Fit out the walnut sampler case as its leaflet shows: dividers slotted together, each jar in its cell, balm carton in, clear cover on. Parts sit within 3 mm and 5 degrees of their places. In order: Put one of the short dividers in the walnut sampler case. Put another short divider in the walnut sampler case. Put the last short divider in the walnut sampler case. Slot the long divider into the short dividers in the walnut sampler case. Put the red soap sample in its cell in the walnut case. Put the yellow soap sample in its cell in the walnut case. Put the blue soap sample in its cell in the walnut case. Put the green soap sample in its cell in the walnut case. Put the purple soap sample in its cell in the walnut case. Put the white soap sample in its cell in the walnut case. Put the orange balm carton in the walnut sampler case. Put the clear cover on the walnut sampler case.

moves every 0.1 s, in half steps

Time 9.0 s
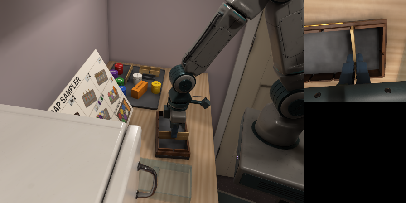C535 R534653413502600500499500400003e584523421

R500510500
R498510500499500496500
R498508500
R496508501500500500500
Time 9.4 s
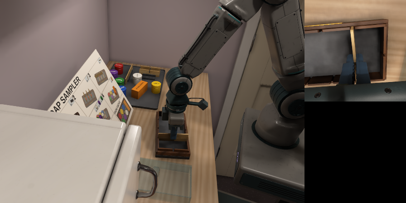C535 R534655413505600500499500400003e581525421

R498510500501500504500
R502510500
R502510500499500504500
R500508500499500506500
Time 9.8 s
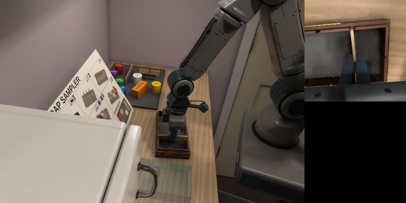C535 R534658413502600500499500400003e580525421

R502508501
R502508500
R500506500
hold
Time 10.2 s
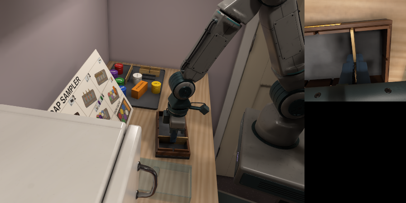C535 R534659413500600500500500400003e580526420

hold
R500502500500500500519
hold
R500500500
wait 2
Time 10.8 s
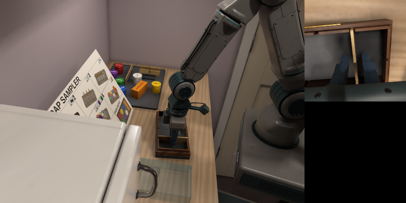C535 R534659413500600500500500400022e580526420

hold
R500476500
R499454506
R496442536500502500500
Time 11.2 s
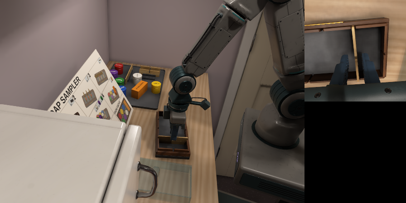C535 R534653414500600500499500400022e584524421

R489446568
R483460594500504500500
R479474605
R478482610500502500500
